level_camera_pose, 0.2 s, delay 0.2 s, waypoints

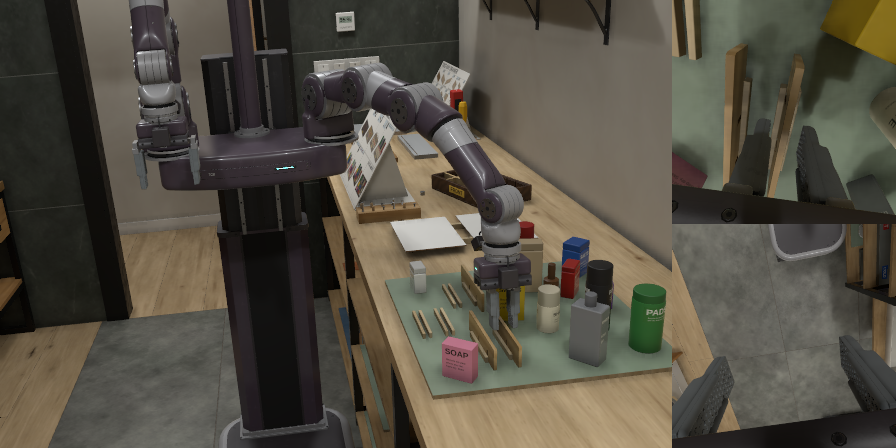R -362 389 1392, 0 100 0, 99 0 11, 94. L 272 651 1200, 1 99 -11, 99 0 10, 26. Base. Camera 705, -2 34 94, 100 7 0
R410597598500600500599500511094 L568663550501599489599500510026 B500500500

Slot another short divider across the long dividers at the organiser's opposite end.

L568665550502599488599499510026
